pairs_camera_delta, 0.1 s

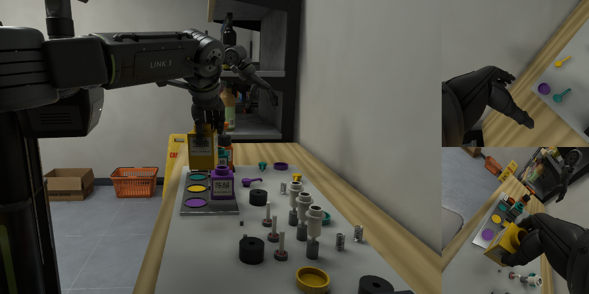R -40 -19 690, 0 97 24, 11 -23 97, 52, tips 13 7 105, 18 71 106, 3 71 105, -10 71 102, -23 67 92. L 145 -147 1127, 0 97 24, -98 -4 18, 81, tips 13 10 103, 18 -89 104, 3 -90 105, -11 -90 102, -24 -88 86. Base. Camera 1217, 0 -97 -24

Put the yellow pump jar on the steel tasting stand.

R: position x=+13 y=-23 z=+57 rotation rx=+0.0 ry=-2.0 rz=-0.4 grip=-15 thumb thumb_x=+0 thumb_y=+14 thumb_z=-1 index index_x=+0 index_y=-7 index_z=+0 middle middle_x=+0 middle_y=-4 middle_z=+0 ring ring_x=-1 ring_y=-3 ring_z=+0 little little_x=+0 little_y=+0 little_z=+0 | L: position x=+0 y=+0 z=+0 | base forward=+0 left=+0 turn_left=+0.0
